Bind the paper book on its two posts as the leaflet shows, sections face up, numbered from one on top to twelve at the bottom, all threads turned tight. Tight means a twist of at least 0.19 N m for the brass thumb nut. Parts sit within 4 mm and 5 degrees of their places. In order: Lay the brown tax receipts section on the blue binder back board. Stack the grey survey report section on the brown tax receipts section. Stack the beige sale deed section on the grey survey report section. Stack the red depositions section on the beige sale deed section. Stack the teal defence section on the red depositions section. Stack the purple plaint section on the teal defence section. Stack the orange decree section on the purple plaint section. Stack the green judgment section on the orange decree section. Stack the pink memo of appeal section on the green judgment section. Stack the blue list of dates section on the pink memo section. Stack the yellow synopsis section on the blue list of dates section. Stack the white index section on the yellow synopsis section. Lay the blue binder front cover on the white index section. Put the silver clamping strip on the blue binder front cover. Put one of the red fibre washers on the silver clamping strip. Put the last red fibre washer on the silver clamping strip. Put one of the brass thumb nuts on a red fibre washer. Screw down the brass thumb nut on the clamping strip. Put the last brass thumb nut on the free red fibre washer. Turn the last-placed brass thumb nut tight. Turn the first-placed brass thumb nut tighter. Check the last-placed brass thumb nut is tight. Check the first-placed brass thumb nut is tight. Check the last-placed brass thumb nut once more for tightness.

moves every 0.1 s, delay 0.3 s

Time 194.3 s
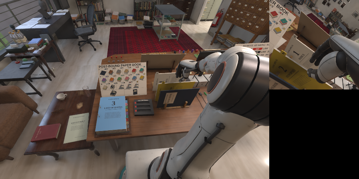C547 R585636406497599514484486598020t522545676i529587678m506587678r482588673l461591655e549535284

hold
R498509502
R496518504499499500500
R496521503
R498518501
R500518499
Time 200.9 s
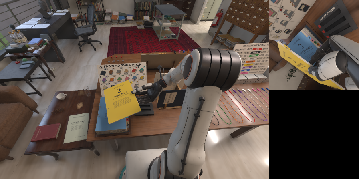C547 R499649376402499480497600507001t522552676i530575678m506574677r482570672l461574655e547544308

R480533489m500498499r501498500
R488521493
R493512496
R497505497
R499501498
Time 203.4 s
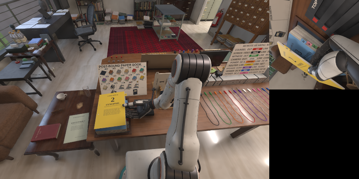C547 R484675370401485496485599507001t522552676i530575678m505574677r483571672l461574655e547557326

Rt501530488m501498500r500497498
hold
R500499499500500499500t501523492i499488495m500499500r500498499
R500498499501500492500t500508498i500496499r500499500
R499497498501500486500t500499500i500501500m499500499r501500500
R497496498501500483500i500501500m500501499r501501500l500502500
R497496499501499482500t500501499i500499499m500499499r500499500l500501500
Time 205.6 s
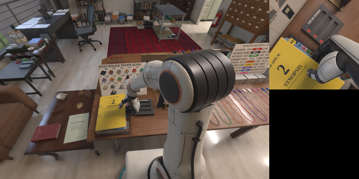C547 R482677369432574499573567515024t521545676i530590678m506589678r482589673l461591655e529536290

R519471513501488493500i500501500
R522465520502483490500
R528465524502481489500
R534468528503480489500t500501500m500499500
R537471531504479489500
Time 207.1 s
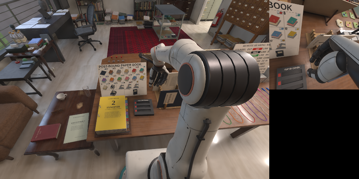C547 R537646404482596479550527582020t521546676i530587678m506588678r482588672l461591655e538536291

R540486527512482496500
R537488525511484497500
R535490523510485498500
R534492522510485499500
R533495521510486500500
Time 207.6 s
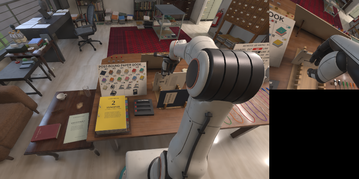C547 R560638421497600494518507598020t521546676i530587678m506588678r482588672l461591655e544537295

R531499520509488500500
R523502515507491500500
R513504509505494500500
R505502504503497500500
hold
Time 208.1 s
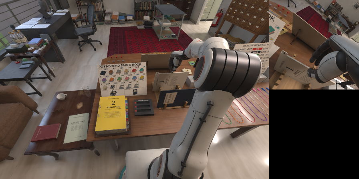C547 R579635433499600509490491599020t521546676i530587678m506588678r482588672l461591655e553542303

R500499499
hold
hold
hold
R499500499
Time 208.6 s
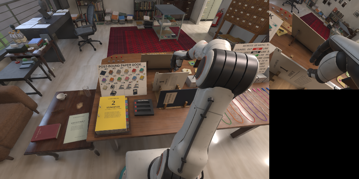C547 R582636436498599513484487598020t521546676i530587678m506588678r482588672l461591655e555544306

hold
hold
R499501499
R499509500
R498517501
R499520501
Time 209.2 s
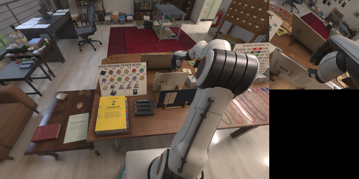C547 R582637436498599513484487598020t521546676i530587678m506588678r482588672l461591655e555544306

R499518500501499500500
R500517499
R500517499
R500510499
R500502499
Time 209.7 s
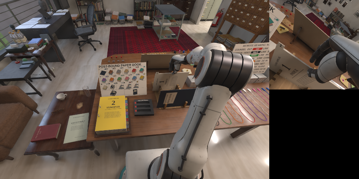C547 R582646437498599514484486598020t521546676i530587678m506588678r482588672l461591655e556546309

hold
Rt500502500i500497500m500497500r501498501l500497500
Rt500504500i500495500m500495500r501496501l500495500
Rt500504500i500495500m500495500r500495500l500495500
Rt500504500i500495500m500495500r500494500l500495500
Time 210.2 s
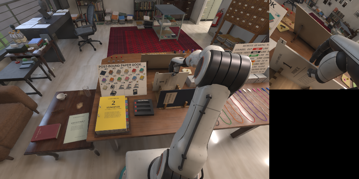C547 R582650437498599514484486598020t521546676i530587678m506588678r482588672l461590655e557547310

Rt500504500i500495500m500495500r500494500l500495500
Rt500504500i500495500m500494500r500495500l500495500
Rt500504500i500494500m500494500r500494500l500495500
Rt500501500i500499500m500499500r500494500l500494500
Rt501511496i499494497m500499498
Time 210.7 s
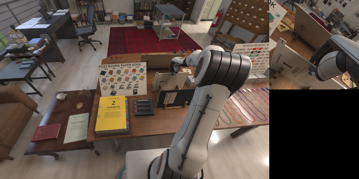C547 R582650437498599514484486598006t522552677i530579678m506579678r482580673l461582655e557547310

Rt502522492i499489495m501496497
Rt503529488i499485493m501493496r501495498
Rt503527489r501494497
Rt502527489i499484494m500493497l500499500
hold
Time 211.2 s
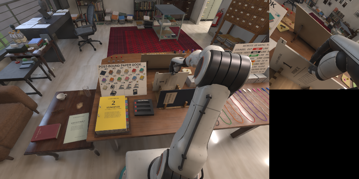C547 R582650437498599514484486598001t522555676i530577678m506576677r482575674l461575655e557547310

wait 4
R500498499
hold
hold
R500490499
R499481499
R499468499500501500500
R496458499499501500500
R489453499495504500500
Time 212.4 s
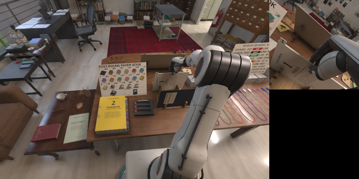C547 R582649437497599514483486598000t522555676i531577678m506575677r482574673l461574655e557547310

R482454499490508499500
R476456500487511499500
R473459500485513499500
R471463499484514500500
R470465499484513501500
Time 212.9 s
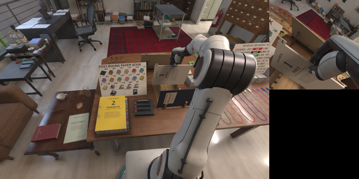C547 R578628437498600507490493599000t522555676i531577678m506575677r482573672l461574655e553543305

R470465498484513501500i498483493m500495498r500497499
R470469495484513502500
R468474491484513504500
R467479488484512505500
R464486480483513506500
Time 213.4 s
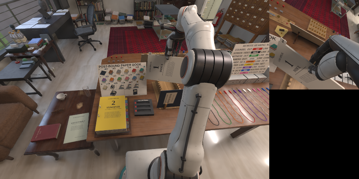C547 R562608435495598480515521597000t522555676i531577678m506575677r482572672l461574655e547547314

R461495470481515508500
R461506462480516510500
R465516459481516511500
R469523456481516513500
R471525455482517514500
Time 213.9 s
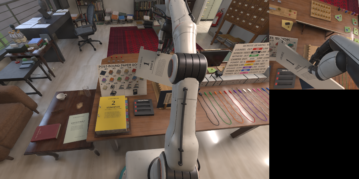C547 R543598425476587457536549579000t522554676i530576678m505575677r482572672l461574655e543556325

R473526456484517514500
R473527455485516515500
R473529455486517517500
R472530457487517517500
R472535459489517517500
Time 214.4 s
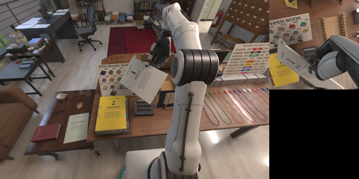C547 R523608402442562447541578547000t522554676i530576678m505575677r482572672l461574655e542547314

R472539462490517518500
R473544465491517519500
R473547470493518519500
R474551475495518519500
R475554479496518519500t502529488m501496498
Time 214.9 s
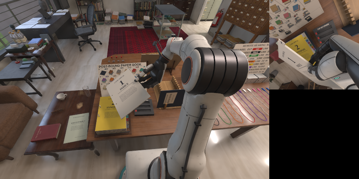C547 R506625381412527461522596518000t522554676i530576678m505575677r482572672l461574655e543539300

R477556484497516516500
R478557489498512511500
R481550493498507505500
R486537496
R492523497
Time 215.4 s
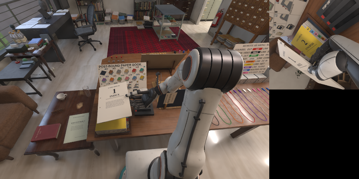C547 R490651371401490489489599508000t522554676i530576678m506575677r482572672l461574655e546543308

R495514498500501499500t501529488m500497499
R498506498
hold
R500500499
hold
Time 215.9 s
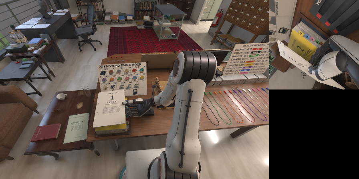C547 R483669369401485494485599507001t522553676i530576678m506575677r482572672l461574655e546553321

R500499499
hold
R501499499
R502500499500500500500
R502502499501500499500
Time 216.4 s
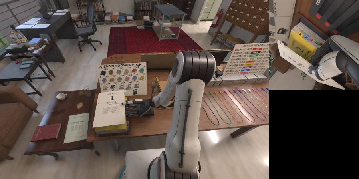C547 R483670369401486495486599507001t522554676i530576678m506575677r482572672l461574655e545553321

R502503499
R501504499500500500500
R500504499
R499503499500500500500
R499501499500500499500
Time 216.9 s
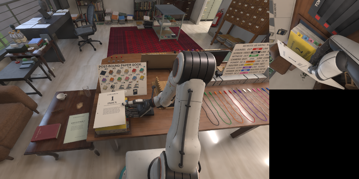C547 R484671369401488495487599508001t522553676i530576678m506575677r482572672l461574655e546553322

R499499499500500499500
R500498498500500499500
R501498498
R502498499
R502499501500500500500
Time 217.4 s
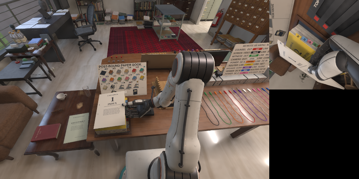C547 R483673369401490495489599508001t522553676i530576678m506575677r482572672l461574655e545553322

R501499501
R500498501500499500500
R500498499
R500499498501500500500t501530488i498483493m500498500
hold
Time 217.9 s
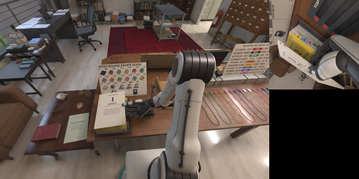C547 R483673369401491495491599508001t522554676i530576678m506575677r482572672l461574655e545552321

hold
hold
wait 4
R500499499500500493500t501520493i499489496m500498499r501498499
R498498499501500486500t500505499i500497499m500499500r500499500
R497497498502500483500t500499500i500501500m500501500r500501500l500501500
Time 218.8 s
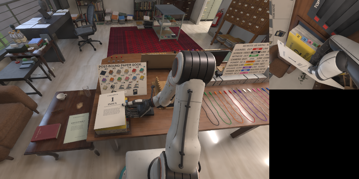C547 R483673369400492494492599508001t522554676i530576678m506575678r482572672l461574655e545552321

R497498498501500483500
R497497498501500483500t500500499i500501500m500501500r500501500l500501500
R496498498501499483500
R496498498501499482500t500496500i500504500m500505500r500504500l500505500
R495499499501500483500t500497501i500505500m500506500r500506500l500507500
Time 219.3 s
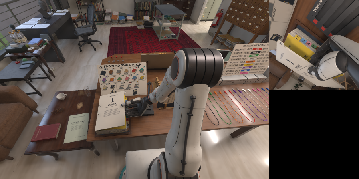C547 R483674369401516495515598510004t522552677i530577678m506576678r482573673l461575655e539544309

R495499498502500483500t500494500i500511500m500509500r500513499l500512500
R496499498502500483500t500499500i500506499m500504500r501508499
R496499499501500482500t500497500i500506499m500504500r501510499l500508500
R495499499501500483500i500504499m500502500r500504500l500505500
R495498499502500483500m500502500r500501501
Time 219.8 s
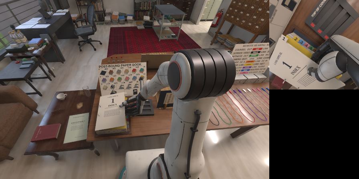C547 R481675369411546495545588513015t522548677i530585678m506584678r482582673l461583655e533538296

R498498500502500484500i499500500m500501500
R508498501501500490500m500500499
R520498502500500496500i500497501r500499500
R527498502
R526495502500498500500i500497500m500499500
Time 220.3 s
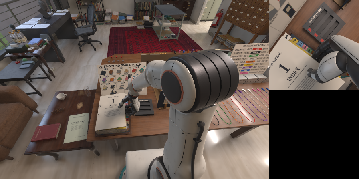C547 R480676369430572498571569515024t522545677i530593677m506589678r483590673l461592655e529536290

R523483503500492496500i500498500
R521468504501486492500i500498500l500499500
R526458507503481489500m500499500
R533456508503478487500
R540457509504476487500
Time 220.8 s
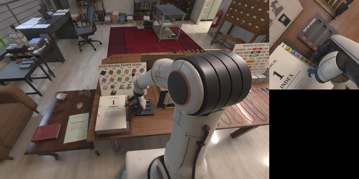C547 R492672370434575494573566519022t522545677i529589678m506589678r483589673l461592655e532535287

R544463508506475487500
R548470508507476488500
R551475508508476489500r500499500
R554479507509476489500
R555481506510476490500
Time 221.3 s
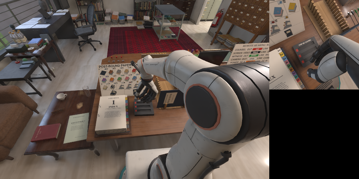C547 R513651374459589479571546553021t522545677i530588678m506588678r483589673l461591655e536533275

R554483506511477491500
R553484506512478492500
R546488505511481494500
R540490505509483495500
R535493505508486496500
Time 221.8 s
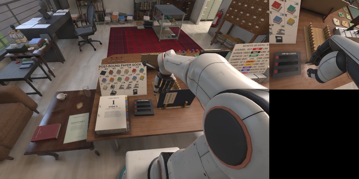C547 R543640378485597482545523586021t522545677i530588678m506588678r483588673l461591655e538532263

R532494506508487497500
R531496505508488498500
R531497506508488498500
R531498506508488498500
R530500508507488499500
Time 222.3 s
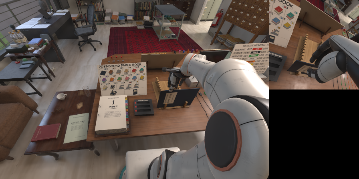C547 R565635382496600495516505599021t522545677i530588678m506588678r483588673l461591655e536532260

R530503510507488499500
R527505510507489499500
R518504507505493500500
R510503504503496500500
R504501501
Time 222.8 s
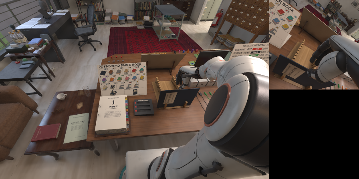C547 R581635387498600508492491599021t522545677i530588678m506588678r483588673l461591655e540532269

R501500499501500500500
hold
hold
R499509501
R499518502500499499500
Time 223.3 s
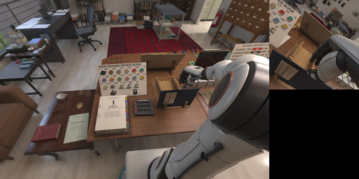C547 R587637389497599514485486598021t522545677i530588678m506588678r483588673l461591655e544533274

R499522501
R499519500
R500518500
R500516500
R500510499
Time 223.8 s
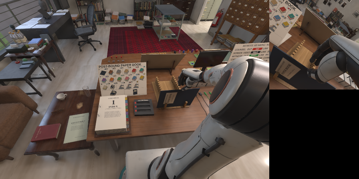C547 R587643390498599513484486598021t522545677i530588678m506588678r483588673l461591655e546533277

hold
hold
Rt499503500i500497500m500498500r500497500l500497500
Rt499505500i500495500m500495500r500495500l500495500
Rt500505500i500495500r500494500l500495500
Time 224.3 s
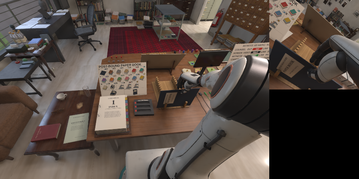C547 R587650390498599514484486598021t522545677i530588678m506588678r483588673l461591655e548534280

Rt500505500i500494500m500495500r500494500l500495500
Rt500501500i500494500m500495500r500494500l500495500
Rt500499500i500494500m500495500r500494500l500495500
Ri500494500m500495500r500495500l500495500
Rm500495500l500495500
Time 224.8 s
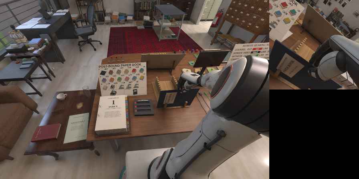C547 R587650390498599514484486598010t521550677i530582678m506582678r483581673l461585655e548534280

Rt500504499i500498499m500499500
Rt501515496i500493497m500498499
Rt502525492i499488495m500496497r500496500l500496500
Rt503530489i498483493m501493497
Ri498482492m501494497r500495498
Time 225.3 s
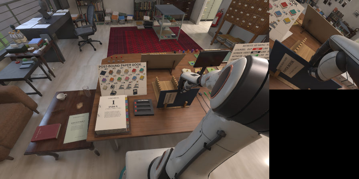C547 R587650390498599514484486598003t521550677i530574678m506575678r483574673l461577655e548534280

Ri499481492m501493497r501494497
hold
Rm500494497
hold
hold
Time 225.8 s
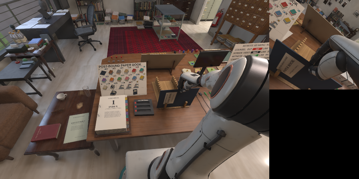C547 R587650390498599514484486598000t521555676i530574678m506574677r482572673l461573655e548534280

R499492500
R499483500
R498470499
R495462498499501500500
R486463497495504500500
R477471495491507500500
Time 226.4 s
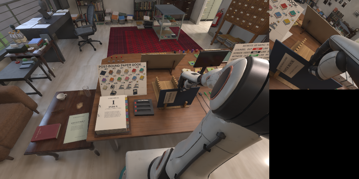C547 R587646390498599514484486598000t522554676i531574678m506573677r482572673l461573655e547533278

R472479495489510500500
R473484495488511500500
R473489496487511500500
R472492495485513501500
R470494495484514502500
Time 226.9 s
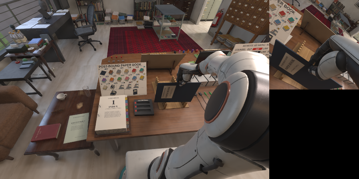C547 R578630388499600503493497600000t522554676i531574678m506573677r482571673l461573655e539532268

R468497495482515503500
R466501495481517505500
R466505495481517506500
R467510495481516508500
R467514494481517509500
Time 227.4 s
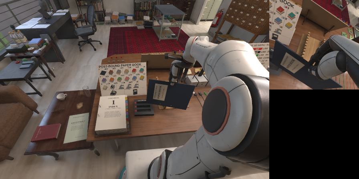C547 R562626384493597476519525595000t522554676i531574678m506573676r483571673l461573655e539532270

R469517494482517510500
R470520494483517512500
R472523495484516513500
R473525494485516514500
R474525494486517515500
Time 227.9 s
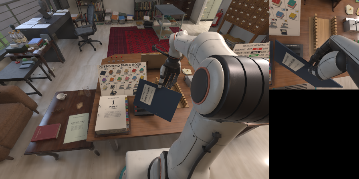C547 R543632380468582452541557571000t522554676i531574678m506573676r483571672l461573655e541534285

R474525493487518516500
R473525492489518517500
R473523492490517517500
R472523491491517518500i497481492m500496498r500497499
R471523491492518519500
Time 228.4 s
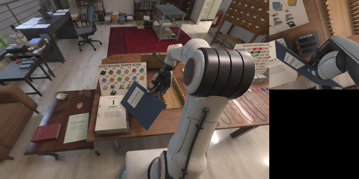C547 R526644377433555450540583538000t522554677i531574678m506573676r483570672l461573655e543539299

R470523490494518519500
R469523490495518519500
R468523490496518518500
R464523490497518518500
R464522490498515515500
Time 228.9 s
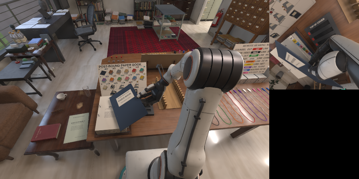C547 R508655374407521469517598514000t522553677i530573678m506573676r482570672l461573655e547543307

R468518492499509507500
R475513494500504502500t502530488i498482492m501497499
R484507496
R492504497
hold
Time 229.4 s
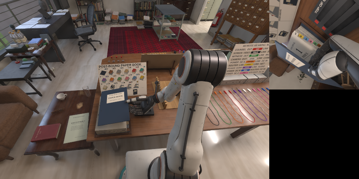C547 R488666370400493494492599507000t522553677i530573678m506573676r482570672l461573655e546548316

hold
hold
R501504496499500501500
R501508493
hold
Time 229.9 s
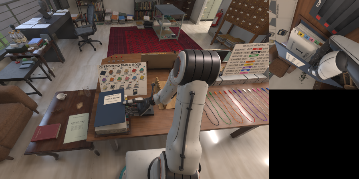C547 R484668370400493495492599507000t522553677i530573678m506573676r482570672l461573655e544549317

R500500498500500501500
hold
hold
R500502499500500501500
R500504499500499502500
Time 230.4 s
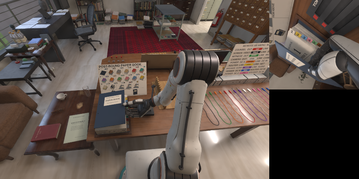C547 R484670368400492495492599506000t522553677i530573678m506573676r482570672l461573655e545550319

R500504499500499501500
R500502499
R499500499500500499500
R498499499500500498500
R500499498
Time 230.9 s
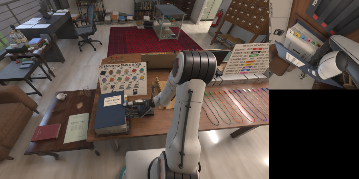C547 R484672368401491494490599506000t522553677i530573678m506573676r482570672l461573655e545552320

R501499498500500499500
R502499499
R502498500
R501499501500500500500
R499499501
